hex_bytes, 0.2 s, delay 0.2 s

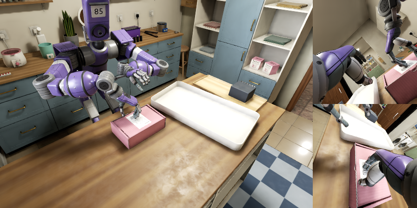R -122 600 718, -6 100 -7, 98 8 20, 39, tips 15 19 125, 21 73 125, 4 74 125, -12 75 121. L -60 521 861, 60 53 -60, -26 84 48, 60, tips 15 -9 125, 21 -84 126, 4 -84 125, -13 -85 122. Base. Camera 685, 2 60 80, 100 -3 0

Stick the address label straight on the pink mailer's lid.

7E97CB6EA80080080082B8007BF7FC8018517FA800848806800842801800800800800800800610800800800800800800800800800800800800800800800
